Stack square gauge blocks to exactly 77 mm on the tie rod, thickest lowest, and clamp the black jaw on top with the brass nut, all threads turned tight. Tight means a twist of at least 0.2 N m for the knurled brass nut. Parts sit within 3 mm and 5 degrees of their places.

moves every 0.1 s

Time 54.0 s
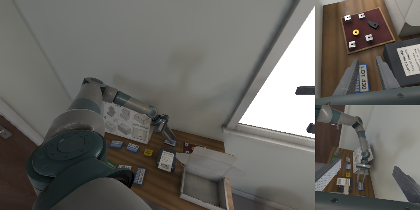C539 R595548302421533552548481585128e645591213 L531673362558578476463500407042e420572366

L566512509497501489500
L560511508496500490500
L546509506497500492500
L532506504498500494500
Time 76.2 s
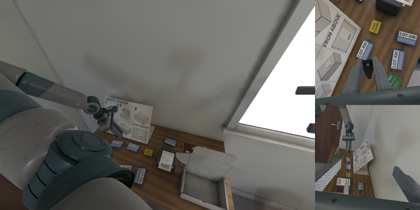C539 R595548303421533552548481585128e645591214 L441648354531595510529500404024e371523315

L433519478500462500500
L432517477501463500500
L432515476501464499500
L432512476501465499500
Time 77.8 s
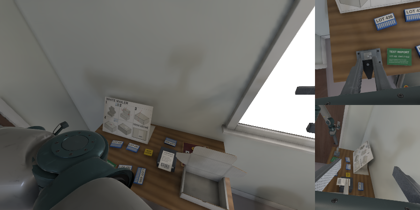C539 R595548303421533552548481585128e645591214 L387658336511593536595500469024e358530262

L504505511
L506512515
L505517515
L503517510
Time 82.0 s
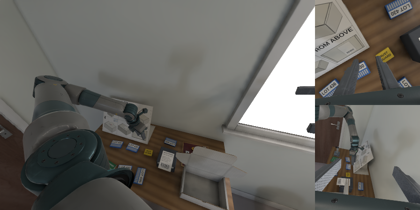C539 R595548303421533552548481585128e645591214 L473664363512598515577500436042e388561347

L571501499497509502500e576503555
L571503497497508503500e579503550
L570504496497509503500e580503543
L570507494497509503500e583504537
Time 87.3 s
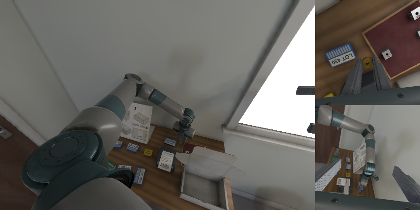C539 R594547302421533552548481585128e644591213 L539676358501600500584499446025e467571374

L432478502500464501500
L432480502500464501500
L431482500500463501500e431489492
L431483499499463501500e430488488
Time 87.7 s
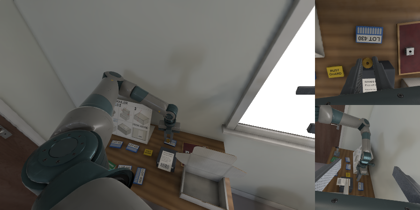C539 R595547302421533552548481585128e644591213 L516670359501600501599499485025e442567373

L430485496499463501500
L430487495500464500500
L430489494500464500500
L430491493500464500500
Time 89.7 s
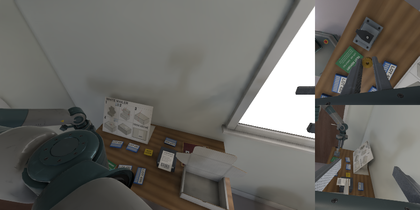C539 R595547303421533552548481585128e645591214 L400663343501600500459500591025e356551287

L452497489500475501500e495494464
L466497492500482501500
L481497495500490501500
L492498497
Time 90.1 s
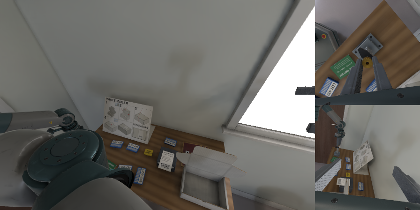C539 R595548303421533552548481585128e645591214 L389662340500600500441500581025e355550277

hold
hold
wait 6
L500503498500500499500
L500507498
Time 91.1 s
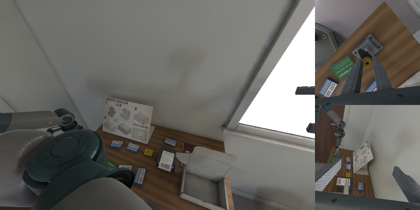C539 R595548303421533552548481585128e645591214 L389663340500600500441500581025e355550276

L500509498
L501508498501500500500
L501506499
L501505498
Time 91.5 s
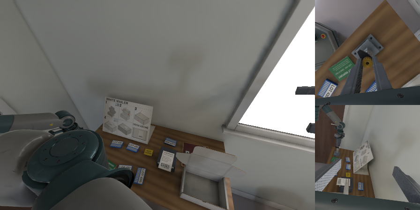C539 R595548303421533552548481585128e645591214 L389666340500600500441500581025e355552277

L500504498
L500504499
hold
hold
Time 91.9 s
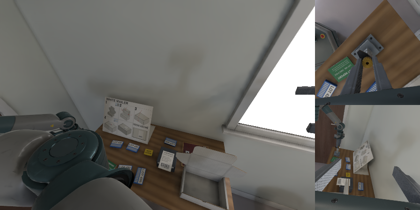C539 R595548303421533552548481585128e645591214 L389667340500600501441500581025e355552278

hold
hold
L500501499500523500500
L500501499500545500500e502490511
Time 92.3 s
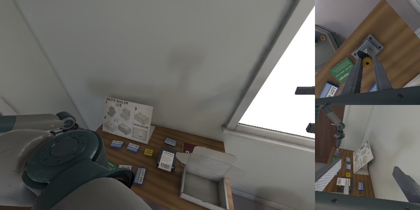C539 R595548303421533552548481585128e645591214 L389667340500600501450500587025e355552278

L500501499500563500500
L500501499500568500500
L500501499500570500500e504480518
L500501499500570500500
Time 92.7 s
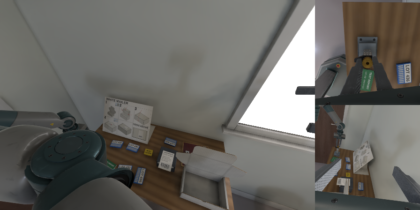C539 R595548303421533552548481585128e645591214 L388667340500600500526500597025e356545283

L500501499500570500500e505482518
L500501498500570500500
L500501499500571500500e506485518
L500501499500571500500
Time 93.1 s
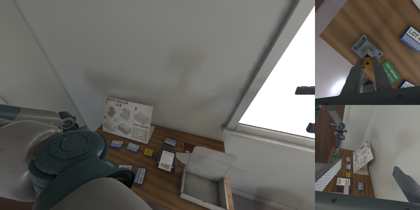C539 R595548303421533552549481585128e645591214 L389667340500600500582500557025e358539289

L500501499500571500500
L500501499501570500500e507486517
L500501499501570500500
L500501499500570500500
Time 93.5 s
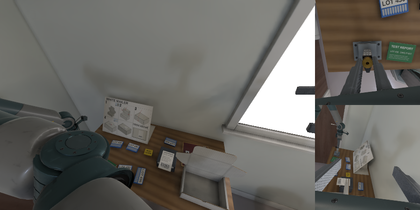C539 R595547303421533552549481585128e645591214 L388667340500600501595500469025e360534294

L500501499500570500500e509487521
L500501499500570500500
L500501499500570500500e509489519
L500501499500571500500
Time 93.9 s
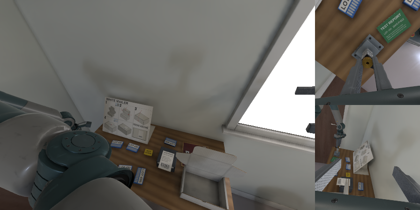C539 R595548303421533552548481585128e645591214 L388667340501600500552500415025e363529300

L500501499500571500500
L500501499500570500500e511490520
L500501499500570500500
L500501499501570500500
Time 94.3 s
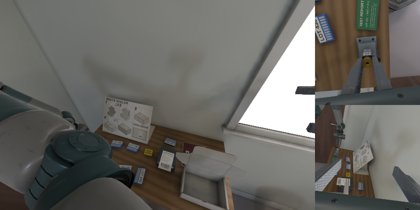C539 R595547303421533552549481585128e645591214 L388667340500600500465500406025e366525306

L500501499501571500500
L500501499501571500500e513491522
L500501499500570500500
L500501499500570500500
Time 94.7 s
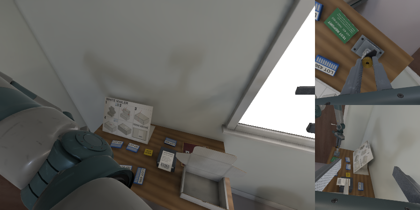C539 R595548303421533552548481585128e645591214 L388668340501600500408501461025e371521313

L500500499500570501500
L500500499500567501500
L500500499500548500500
L500501499500526500510e506499509
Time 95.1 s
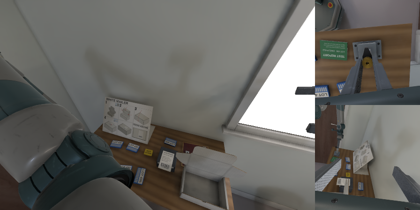C539 R595548303421533552549481585128e645591214 L389668340500600500403500525025e377518322

hold
hold
L499499498
hold
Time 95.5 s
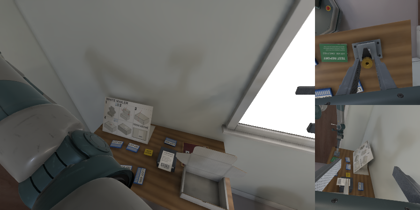C539 R595547303421533552548481585128e645591214 L389668340501600500405500533035e377518322

hold
L501499499500496500500
L500499499500477500500
L500499499500455500500
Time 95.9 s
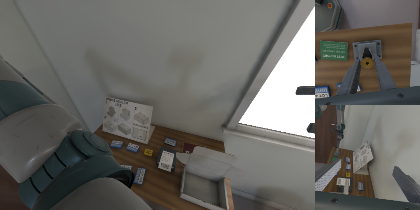C539 R595548303421533552548481585128e645591214 L388668340500600500402500520035e376518321

L500499498500438500500e482509476
L500499498500432500500
L500499498500430500500
L500498498500430500500e485511478
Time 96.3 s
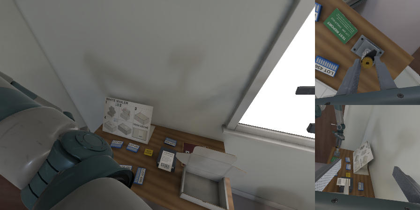C539 R595547303421533552548481585128e645591214 L389668340500600500417500445035e371521313

L500499498500430500500
L501499499500430500500
L500499499500430500500e488513481
L500499499500429500500
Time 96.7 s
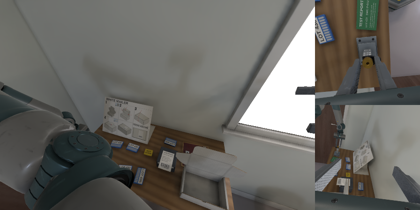C539 R595548303421533552548481585128e645591214 L389668340500600500473500404035e366525306

L500499498500429500500e488514480
L500499498500429500500
L500499498500430500500
L500499499500430500500e491514483
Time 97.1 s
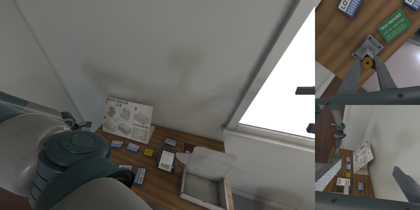C539 R595548303421533552548481585128e645591214 L389668340500600500561500421035e363529300

L500499499500430500500
L500499499500430500500e491517482
L500498499500429500500
L500498499500429500500e491517480
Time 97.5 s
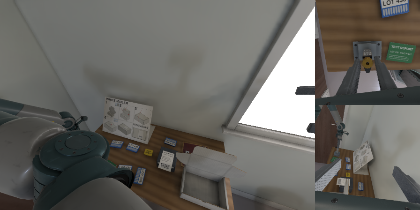C539 R595548303421533552548481585128e645591214 L389668340501600500600499491035e360534294

L500499498500429500500
L500499498500430500500
L500499499500430500500e494517484
L501499499500430500500
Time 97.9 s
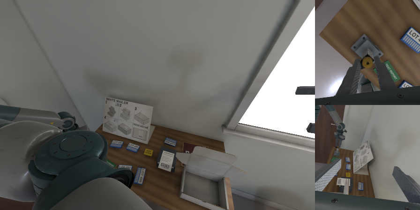C539 R595548303421533552548481585128e645591214 L389667340501600500574499567035e358539288

L500499499500430500500e495520485
L500499498500430500500
L500499499500430500500e496521486
L500499499500429500500
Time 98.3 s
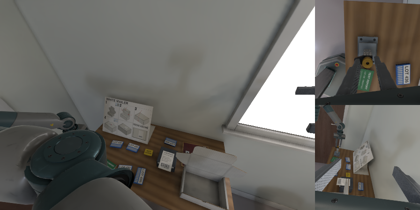C539 R595548303421533552548481585128e645591214 L389668340501600501502499600035e356546282

L500498499499429500500e497524486
L500498498499433500500
L500499498500452500500
hold
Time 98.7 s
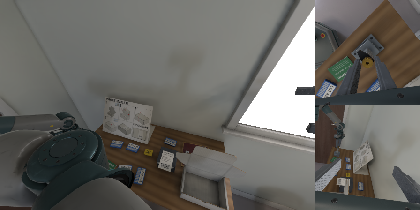C539 R595548303421533552548481585128e645591214 L389667340501600500440500580035e355553277

L500499499500492500500
hold
L500499499
L500499499500500500485
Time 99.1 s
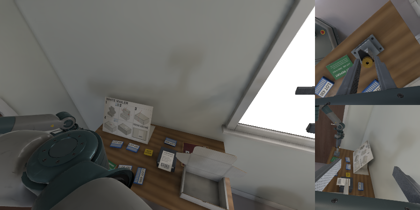C539 R595548303421533552548481585128e645591214 L389667340501600500435500576035e355553277

hold
hold
hold
L500499498500500500493
L500499498500500500504
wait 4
L500499498500523500500
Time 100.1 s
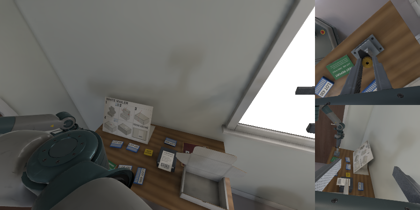C539 R595548303421533552548481585128e645591214 L389667340501600500435500576025e355553277

L500499498500546500500e502487512
L500499498500564500500
L500499499501569500500e504482517
L500499499501570500500
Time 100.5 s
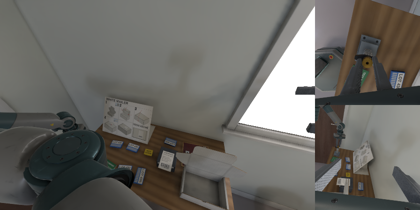C539 R595548303421533552549481585128e645591214 L389667340501600500499500600025e355548281

L500499499501571500500e504483515
L500499499501571501500
L500499499501571500500
L500499499501570500500e506482518
